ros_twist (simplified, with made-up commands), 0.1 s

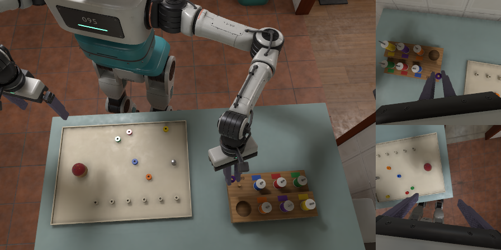R 435 -68 243, 0 0 -100, 0 -100 0, 128. L 475 543 140, 28 19 -94, 58 -82 1, 20. Base. Camera 691 455 1030, -37 -10 -92, -25 97 0

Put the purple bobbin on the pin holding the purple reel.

right_twist: {linear: {x: 0.000, y: 0.000, z: 0.000}, angular: {x: 0.00, y: 0.00, z: 0.00}}
right_gripper: {position: 0.128}
left_twist: {linear: {x: 0.037, y: 0.241, z: 0.038}, angular: {x: 0.00, y: 0.00, z: 0.27}}
left_gripper: {position: 0.015}
cmd_vel: {linear: {x: 0.000, y: 0.000}, angular: {z: 0.00}}
